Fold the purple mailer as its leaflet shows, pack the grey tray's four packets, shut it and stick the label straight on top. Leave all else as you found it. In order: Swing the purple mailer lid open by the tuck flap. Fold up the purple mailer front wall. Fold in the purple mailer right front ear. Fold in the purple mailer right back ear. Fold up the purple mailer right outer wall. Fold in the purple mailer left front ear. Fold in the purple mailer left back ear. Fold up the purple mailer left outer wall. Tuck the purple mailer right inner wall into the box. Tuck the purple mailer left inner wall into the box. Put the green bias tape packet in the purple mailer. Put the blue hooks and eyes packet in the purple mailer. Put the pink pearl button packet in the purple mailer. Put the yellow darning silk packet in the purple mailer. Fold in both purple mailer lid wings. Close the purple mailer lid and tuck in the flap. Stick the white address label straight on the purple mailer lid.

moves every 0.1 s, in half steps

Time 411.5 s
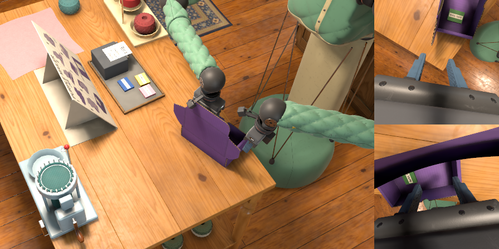C554 R535887536500600500423500564070e506850655 L572861488484598509564504577045e704793457

R401496594e466480597
R403498592502502500503e473484593
R399494586500506500500e479480587
R397496580500508500500e483480581
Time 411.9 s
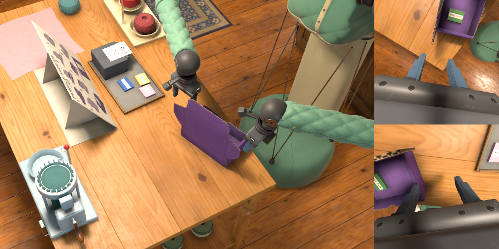C554 R514886555500600500425500566073e499845677 L572861487484598509564504577045e705793457

R389498578500510500500e487478577
R389498574500512500500e490480566
R385496574500514500500e490476562
R389498572500514500500
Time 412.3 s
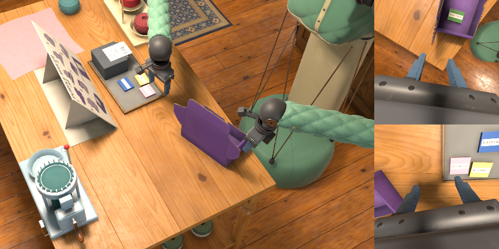C554 R490887570500600500431500573073e496840695 L572861488484598509564504577045e705793457

R387496572500514500500
R391498570500512500500
R389502572500512502500
R396514568500512502500
